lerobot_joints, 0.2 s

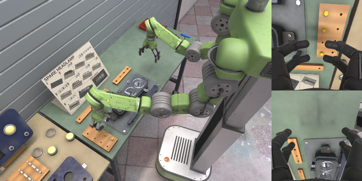R joints 12 -19 67 64 123 144 -55, 465 -278 134, 0 1 -100, -97 25 0, 114, tips 19 -65 147, 18 65 147, -18 65 147, -18 -65 146. L joints 13 7 54 39 44 -124 -71, 563 305 105, 0 -1 -100, 21 98 -1, 30, tips 19 23 131, 18 -23 131, -18 -23 131, -18 23 131. Torso joints 814. Base. Camera 215 751 1094, 20 -58 -79, -94 -33 0
{"right_j1.pos": 12.2, "right_j2.pos": -19.1, "right_j3.pos": 66.6, "right_j4.pos": 63.9, "right_j5.pos": 123.2, "right_j6.pos": 144.5, "right_j7.pos": -54.6, "right_grip.pos": 90, "right_thumb_x.pos": 18.6, "right_thumb_y.pos": -65.0, "right_thumb_z.pos": 146.6, "right_index_x.pos": 18.4, "right_index_y.pos": 65.1, "right_index_z.pos": 146.9, "right_middle_x.pos": -18.4, "right_middle_y.pos": 65.0, "right_middle_z.pos": 146.8, "right_ring_x.pos": -18.4, "right_ring_y.pos": -64.6, "right_ring_z.pos": 146.3, "left_j1.pos": 12.7, "left_j2.pos": 7.2, "left_j3.pos": 54.3, "left_j4.pos": 38.5, "left_j5.pos": 43.9, "left_j6.pos": -124.4, "left_j7.pos": -71.1, "left_grip.pos": 24, "left_thumb_x.pos": 18.6, "left_thumb_y.pos": 23.5, "left_thumb_z.pos": 130.8, "left_index_x.pos": 18.4, "left_index_y.pos": -22.9, "left_index_z.pos": 130.6, "left_middle_x.pos": -18.4, "left_middle_y.pos": -22.8, "left_middle_z.pos": 130.7, "left_ring_x.pos": -18.4, "left_ring_y.pos": 22.6, "left_ring_z.pos": 130.9, "t1.pos": 814.3, "forward.pos": 0.0, "left.pos": 0.0, "turn_left.pos": 0.0}

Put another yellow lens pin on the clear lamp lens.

{"right_j1.pos": 12.2, "right_j2.pos": -19.0, "right_j3.pos": 66.5, "right_j4.pos": 63.8, "right_j5.pos": 123.2, "right_j6.pos": 144.4, "right_j7.pos": -54.6, "right_grip.pos": 91, "right_thumb_x.pos": 18.8, "right_thumb_y.pos": -65.7, "right_thumb_z.pos": 146.7, "right_index_x.pos": 18.4, "right_index_y.pos": 65.1, "right_index_z.pos": 146.6, "right_middle_x.pos": -18.4, "right_middle_y.pos": 65.4, "right_middle_z.pos": 147.0, "right_ring_x.pos": -18.4, "right_ring_y.pos": -64.7, "right_ring_z.pos": 146.3, "left_j1.pos": 15.3, "left_j2.pos": 9.0, "left_j3.pos": 48.4, "left_j4.pos": 38.9, "left_j5.pos": 40.0, "left_j6.pos": -118.4, "left_j7.pos": -77.2, "left_grip.pos": 24, "left_thumb_x.pos": 18.6, "left_thumb_y.pos": 23.4, "left_thumb_z.pos": 130.8, "left_index_x.pos": 18.4, "left_index_y.pos": -22.6, "left_index_z.pos": 130.2, "left_middle_x.pos": -18.4, "left_middle_y.pos": -22.7, "left_middle_z.pos": 130.6, "left_ring_x.pos": -18.4, "left_ring_y.pos": 22.6, "left_ring_z.pos": 130.9, "t1.pos": 814.3, "forward.pos": 0.0, "left.pos": 0.0, "turn_left.pos": 0.0}
